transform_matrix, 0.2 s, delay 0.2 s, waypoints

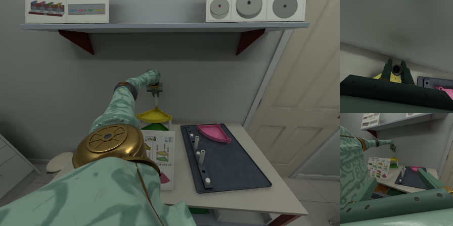R 344 -162 383, 1 100 -7, 99 0 17, 110. L 316 878 286, 20 49 -85, 92 -40 -2, 22. Base. Head 66 32. Camera 75 82 637, 35 77 -53, 91 -41 0
right matrix: -0.165 0.986 0.013 0.344 0.071 -0.001 0.997 -0.162 0.984 0.166 -0.070 0.383; gripper: 0.110
left matrix: 0.349 0.916 0.196 0.316 0.772 -0.400 0.495 0.878 0.532 -0.021 -0.847 0.286; gripper: 0.022
base: 0.000 0.000 0.000
head: 1.146 0.558

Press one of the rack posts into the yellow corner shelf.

right matrix: -0.166 0.986 0.013 0.343 0.071 -0.001 0.997 -0.162 0.984 0.166 -0.070 0.383
left matrix: 0.354 0.913 0.203 0.318 0.771 -0.408 0.489 0.878 0.529 -0.016 -0.848 0.264; gripper: 0.012
base: 0.000 0.000 -0.001
head: 1.143 0.559
